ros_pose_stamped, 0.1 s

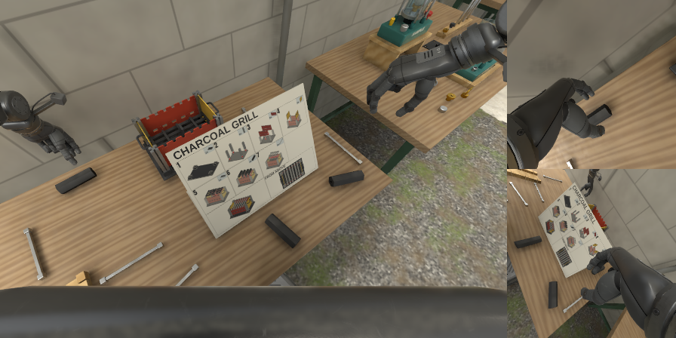R 441 -300 1102, 0 0 -100, 32 95 0, 40, tips 15 19 124, 23 74 126, 7 74 125, -10 41 67, -21 39 60. L 471 572 873, -34 -26 -90, -73 -54 43, 67, tips 15 -5 125, 24 -88 125, 6 -88 125, -10 -41 66, -21 -39 60. Base. Head 0 58. Camera 61 1 1457, 53 0 -85, 0 -100 0
right_pose: {position: {x: 0.4408, y: -0.2995, z: 1.1020}, orientation: {x: -0.160, y: -0.987, z: -0.001, w: 0.001}}
right_gripper: {position: 0.0399}
right_thumb: {thumb_x: 0.0150, thumb_y: 0.0193, thumb_z: 0.1245}
right_index: {index_x: 0.0235, index_y: 0.0744, index_z: 0.1257}
right_middle: {middle_x: 0.0068, middle_y: 0.0740, middle_z: 0.1252}
right_ring: {ring_x: -0.0099, ring_y: 0.0407, ring_z: 0.0665}
right_little: {little_x: -0.0210, little_y: 0.0395, little_z: 0.0595}
left_pose: {position: {x: 0.4709, y: 0.5717, z: 0.8732}, orientation: {x: 0.871, y: -0.439, z: -0.098, w: 0.198}}
left_gripper: {position: 0.0674}
left_thumb: {thumb_x: 0.0147, thumb_y: -0.0054, thumb_z: 0.1248}
left_index: {index_x: 0.0240, index_y: -0.0877, index_z: 0.1251}
left_middle: {middle_x: 0.0063, middle_y: -0.0879, middle_z: 0.1254}
left_ring: {ring_x: -0.0102, ring_y: -0.0407, ring_z: 0.0656}
left_little: {little_x: -0.0212, little_y: -0.0389, little_z: 0.0597}
base: {forward: 0.0000, left: 0.0000, turn_left: 0.000}
head: {pan: 0.001, tilt: 1.013}

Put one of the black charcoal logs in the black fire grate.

right_pose: {position: {x: 0.4409, y: -0.2998, z: 1.1019}, orientation: {x: -0.160, y: -0.987, z: -0.001, w: 0.001}}
right_gripper: {position: 0.0398}
right_thumb: {thumb_x: 0.0151, thumb_y: 0.0194, thumb_z: 0.1245}
right_index: {index_x: 0.0235, index_y: 0.0745, index_z: 0.1256}
right_middle: {middle_x: 0.0068, middle_y: 0.0741, middle_z: 0.1251}
right_ring: {ring_x: -0.0099, ring_y: 0.0406, ring_z: 0.0659}
right_little: {little_x: -0.0212, little_y: 0.0395, little_z: 0.0593}
left_pose: {position: {x: 0.4681, y: 0.5816, z: 0.8548}, orientation: {x: 0.880, y: -0.417, z: -0.097, w: 0.205}}
left_gripper: {position: 0.0670}
left_thumb: {thumb_x: 0.0147, thumb_y: -0.0055, thumb_z: 0.1248}
left_index: {index_x: 0.0239, index_y: -0.0877, index_z: 0.1251}
left_middle: {middle_x: 0.0064, middle_y: -0.0881, middle_z: 0.1254}
left_ring: {ring_x: -0.0103, ring_y: -0.0407, ring_z: 0.0655}
left_little: {little_x: -0.0208, little_y: -0.0389, little_z: 0.0599}
base: {forward: -0.0002, left: 0.0001, turn_left: 0.000}
